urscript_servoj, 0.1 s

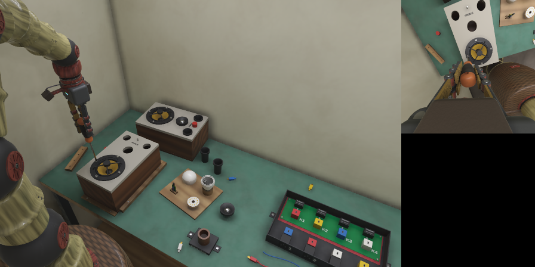R joints -42 -3 26 104 1 54 51, 377 313 298, -3 -1 -100, -16 -99 1, 31. Torso joints 272. Base. Camera -30 -477 954, 61 45 -65, 59 -81 0
servoj([-0.7267, -0.0504, 0.4618, 1.8113, 0.0135, 0.9425, 0.8825])
rq_move(196)
set_torso([0.272])
set_base([0.000, 0.000, 0.0000])

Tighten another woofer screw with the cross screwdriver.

servoj([-0.7205, -0.0548, 0.4658, 1.8190, 0.0285, 0.9280, 1.3990])
rq_move(254)
